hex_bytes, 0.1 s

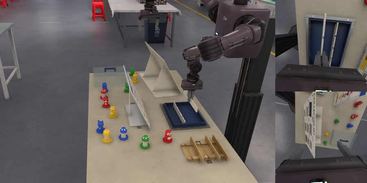R 84 426 1762, 0 100 0, -92 0 -40, 110. L 324 729 1333, 1 100 0, -99 1 -15, 3. Base. Camera 840, 1 46 89, 100 -3 0

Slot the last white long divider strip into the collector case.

8008008008008008000007FB8028AF800800800FF0800800800
